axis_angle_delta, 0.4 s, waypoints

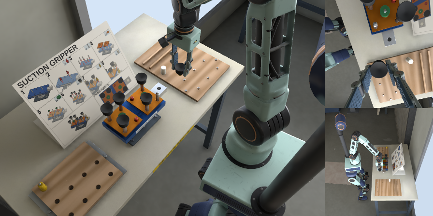R 358 -190 999, 0 0 -100, 99 -14 0, 40. Base. Camera 43 483 1794, 29 -50 -82, -86 -51 0

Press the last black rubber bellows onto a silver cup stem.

position: 2.9 8.9 0.7; rotation: 1.00 0.01 0.07 0.4; gripper: 3.1
base: 0.0 0.0 0.0
